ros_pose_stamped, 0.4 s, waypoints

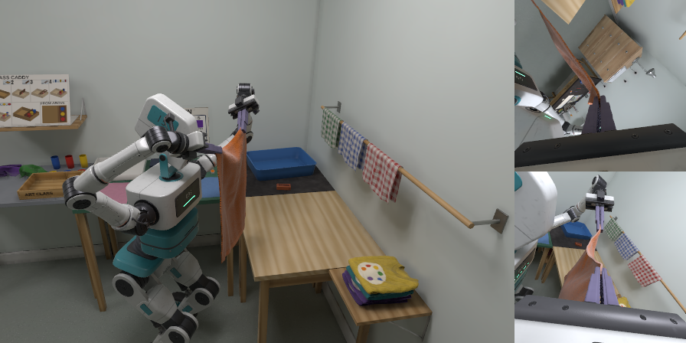R 347 -121 548, 31 86 -42, 88 -9 47, 3. L 348 113 549, 29 -86 -41, 88 7 47, 3. Base. Camera 839 -1150 1024, -29 85 -44, 94 33 2
right_pose: {position: {x: 0.3466, y: -0.1206, z: 0.5485}, orientation: {x: -0.534, y: -0.650, z: -0.509, w: 0.182}}
right_gripper: {position: 0.0029}
left_pose: {position: {x: 0.3478, y: 0.1126, z: 0.5488}, orientation: {x: 0.655, y: 0.526, z: -0.186, w: 0.510}}
left_gripper: {position: 0.0032}
base: {forward: 0.0000, left: 0.0000, turn_left: 0.000}

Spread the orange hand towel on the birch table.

right_pose: {position: {x: 0.3463, y: -0.1208, z: 0.5486}, orientation: {x: -0.533, y: -0.651, z: -0.509, w: 0.182}}
right_gripper: {position: 0.0000}
left_pose: {position: {x: 0.3476, y: 0.1125, z: 0.5489}, orientation: {x: 0.655, y: 0.526, z: -0.186, w: 0.510}}
left_gripper: {position: 0.0047}
base: {forward: 0.0000, left: 0.0000, turn_left: 0.226}
